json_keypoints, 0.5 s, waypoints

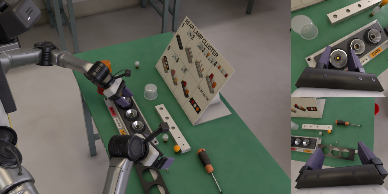R 499 -327 1056, 70 16 -70, 23 -97 0, 94. L 558 93 885, 54 -45 -71, -64 -76 0, 47. Base. Camera 169 -932 1979, 30 65 -70, 91 -41 1
{"right": {"points": [414.9, -346.7, 1139.4, 486.0, -271.6, 1055.9, 511.6, -382.7, 1055.7]}, "left": {"points": [492.5, 147.0, 970.4, 536.1, 67.1, 885.3, 579.1, 118.1, 885.6]}, "base": [0.0, 0.0, 0.000]}

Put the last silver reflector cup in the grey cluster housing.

{"left": {"points": [491.5, 147.4, 960.1, 538.4, 71.3, 875.1, 574.9, 114.8, 875.3]}}
